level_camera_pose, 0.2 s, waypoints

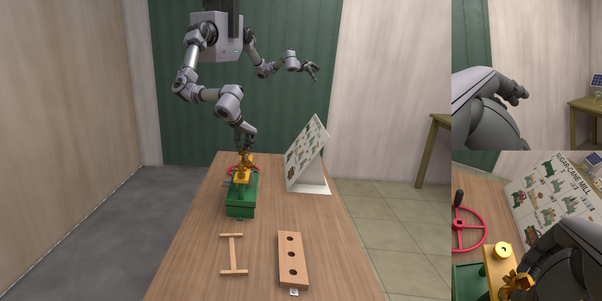R 73 405 1073, -2 100 2, 79 0 62, 18, tips 15 28 124, 22 61 126, 5 62 125, -12 43 55, -28 40 51. L 604 179 1862, 76 65 5, -37 50 -78, 96, tips 15 12 123, 26 -105 124, 5 -106 125, -16 -106 122, -40 -102 103. Base. Camera 1429, 0 36 93, 100 0 0
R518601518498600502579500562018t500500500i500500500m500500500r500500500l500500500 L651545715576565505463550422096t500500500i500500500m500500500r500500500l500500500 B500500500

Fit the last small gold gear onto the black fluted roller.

R518602518498600502579500562004t505534486i498480492m500486493l500499501
